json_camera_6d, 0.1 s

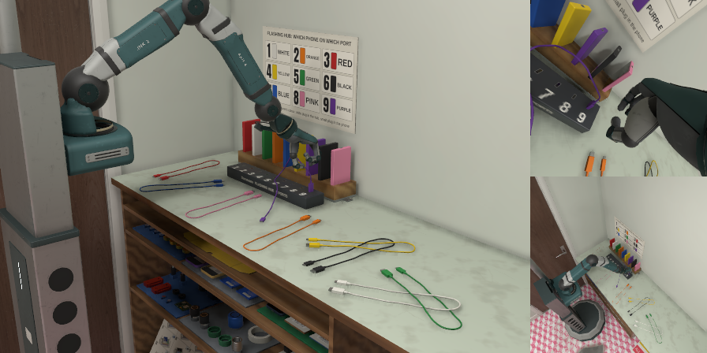R 126 -24 1962, 14 96 25, 86 -24 46, 7, tips 17 31 106, 18 63 108, 7 44 74. Base. Camera 732, -1 -95 -32
{"arm": {"position": [0.126, -0.024, 1.962], "rotation": [-0.498, -0.149, 0.854, 0.856, -0.243, 0.456], "gripper": 0.007, "thumb": [0.017, 0.031, 0.106], "index": [0.018, 0.063, 0.108], "middle": [0.007, 0.044, 0.074]}, "base": [0.000, 0.000, 0.000]}

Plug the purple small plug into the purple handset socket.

{"arm": {"position": [0.098, -0.016, 1.936], "rotation": [-0.385, -0.252, 0.888, 0.918, -0.209, 0.338], "gripper": 0.008, "thumb": [0.017, 0.031, 0.107], "index": [0.018, 0.063, 0.108], "middle": [0.007, 0.044, 0.074]}, "base": [0.000, 0.000, 0.000]}
